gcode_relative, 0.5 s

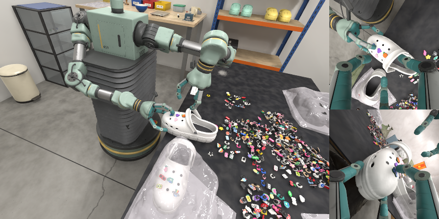R 293 430 53, -4 99 -14, 86 11 50, 89, tips 0 -59 146, 34 19 147, -52 29 147. L 288 504 184, 1 -18 -98, -89 45 -9, 68, tips 0 44 147, 36 -21 147, -35 -20 147. Camera 847 579 583, -73 -24 -64, -36 93 7

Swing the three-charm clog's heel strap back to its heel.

T1 G91 G1 X0.0 Y0.0 Z0.0 A0.0 B0.0 C0.0 S74.7
T2 G91 G1 X0.2 Y0.3 Z0.0 A0.5 B-0.1 C-0.1 S49.6
T2 M100 (thumb) 0.0 -7.5 0.0
T2 M100 (index) -6.2 3.5 0.1
T2 M100 (middle) 5.4 3.9 0.0
